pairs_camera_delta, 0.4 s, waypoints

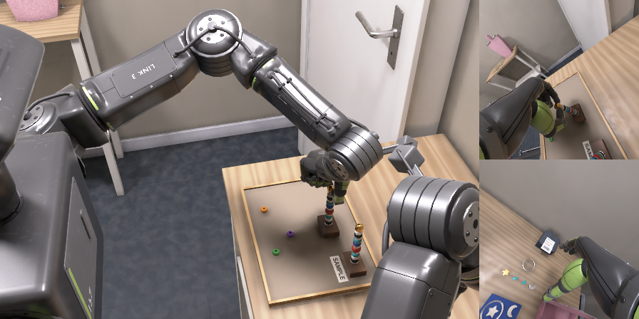R 280 167 609, 5 74 67, 98 -15 9, 96, tips 15 -12 123, 21 106 124, 4 106 125, -13 107 122, -28 104 102. L 173 65 1011, 5 74 67, 26 64 -72, 4, tips 17 -32 106, 18 -59 107, 6 -43 73, -10 -40 65, -21 -39 59. Base. Camera 853, -5 -74 -67

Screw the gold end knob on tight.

R: position x=-1 y=-1 z=+0 rotation rx=-0.1 ry=+0.0 rz=+0.0 | L: position x=+0 y=-2 z=+1 rotation rx=+2.7 ry=+38.4 rz=+34.6 grip=-3 thumb thumb_x=+1 thumb_y=-7 thumb_z=-3 index index_x=+1 index_y=+6 index_z=-3 middle middle_x=+0 middle_y=+0 middle_z=-4 ring ring_x=+0 ring_y=+0 ring_z=-4 little little_x=+1 little_y=+0 little_z=-3 | base forward=+0 left=+0 turn_left=+0.0
